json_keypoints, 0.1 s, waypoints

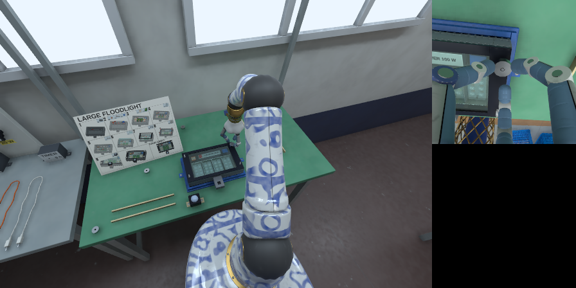R 569 -128 903, 0 0 -100, -41 -91 0, 29, tips 0 -21 145, 18 8 145, -23 15 145. Base. Camera 14 129 1605, 61 -19 -77, -29 -96 0
{"arm": {"points": [568.9, -128.2, 1022.5, 579.0, -105.8, 902.5, 558.7, -150.7, 902.5], "thumb": [0.0, -21.2, 145.1], "index": [17.9, 8.1, 145.2], "middle": [-22.8, 14.8, 145.2]}, "base": [0.0, 0.0, 0.000]}

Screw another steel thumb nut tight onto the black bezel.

{"arm": {"points": [568.7, -128.0, 1028.5, 576.7, -100.0, 908.5, 561.0, -156.5, 908.5], "thumb": [0.0, -27.1, 146.2], "index": [24.0, 13.7, 146.7], "middle": [-24.3, 14.4, 146.8]}, "base": [-0.5, 0.0, 0.000]}
